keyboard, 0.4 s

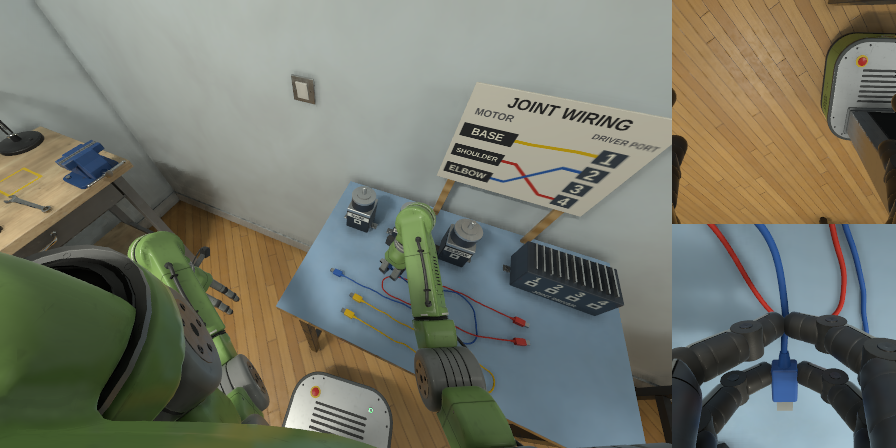R 180 718 351, -1 100 1, -71 0 -71, 0, tips 18 -6 144, 18 7 143, -18 14 145, -18 -14 145. L -357 695 255, 0 100 0, 96 0 -26, 126, tips 18 74 147, 18 -74 147, -18 -74 147, -18 74 147. Base. Camera 781, 0 81 59, 100 0 0

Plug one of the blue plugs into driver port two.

R> d98 r5 s40 e20
